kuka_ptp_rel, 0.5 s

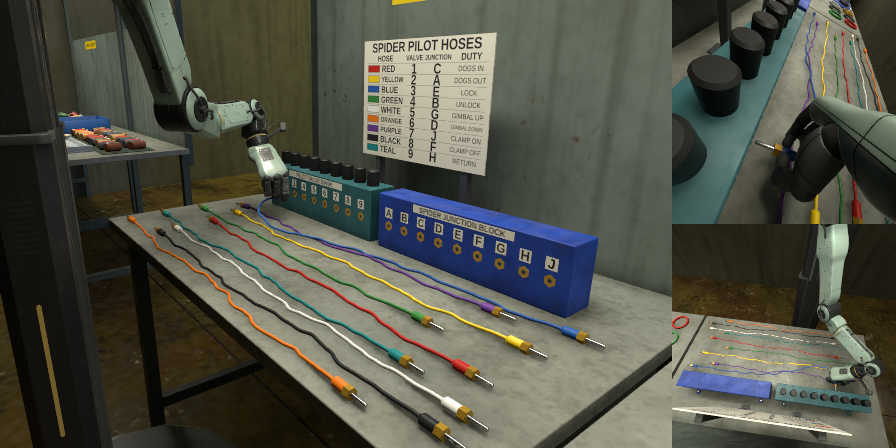R joints -52 18 73 -23 -103 136, 452 324 52, 12 22 -97, 11 -97 -21, 3, tips 23 40 128, 24 70 131, 8 54 76, -14 51 67. Torso joints 813. Base. Camera 62 -1089 415, 36 89 -29, 93 -38 0

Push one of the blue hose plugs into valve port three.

PTP_REL {A1 0.78, A2 1.42, A3 -2.10, A4 -0.10, A5 0.94, A6 -0.46}
GRIP(0.0)
